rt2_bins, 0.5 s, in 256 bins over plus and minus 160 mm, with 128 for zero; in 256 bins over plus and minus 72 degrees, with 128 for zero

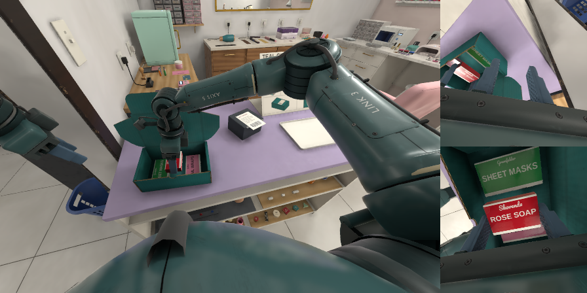R 448 50 73, 1 14 -99, 99 -11 0, 74. L 428 268 189, 24 -17 -95, 76 65 8, 44. Base. Head -14 46. Camera 107 -20 458, 68 -17 -72, -25 -97 0

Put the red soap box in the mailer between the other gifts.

0 128 128 109 128 128 128 106 128 128 128 128 128 128 153 128 128 128 128 128
